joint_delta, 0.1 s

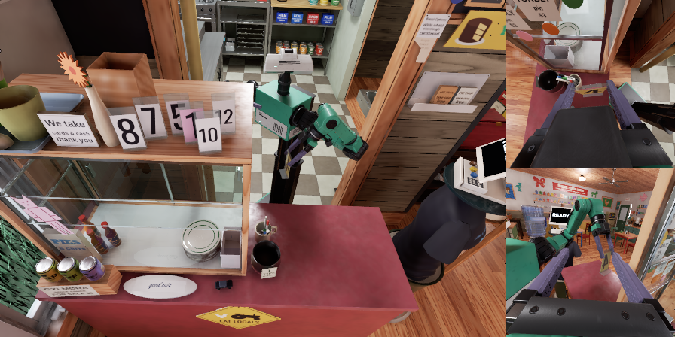R joints 50 25 -26 109 -59 69 -38, 315 56 1457, -26 96 -3, 97 26 0, 80. L joints 137 106 -83 135 122 -100 4, 340 298 1357, 45 -34 -82, -60 -80 0, 59. Torso joints 939. Camera 1026 750 2107, -51 -48 -71, -72 70 4

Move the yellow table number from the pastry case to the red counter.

R499500500500500500500501 L448558474508396534495490
